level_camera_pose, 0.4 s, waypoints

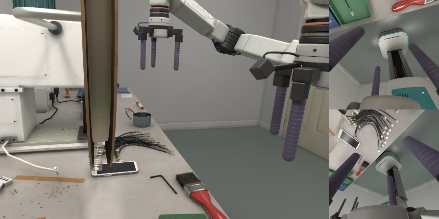R -22 65 841, 0 100 0, -27 0 96, 115. L 234 142 370, 0 100 0, -27 0 96, 116. Camera 355, 1 25 97, 100 -5 0
R495516460500600500473500596115 L559535342500600500473500596116

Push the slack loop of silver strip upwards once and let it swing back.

R492526445484599499463495593035 L559536342
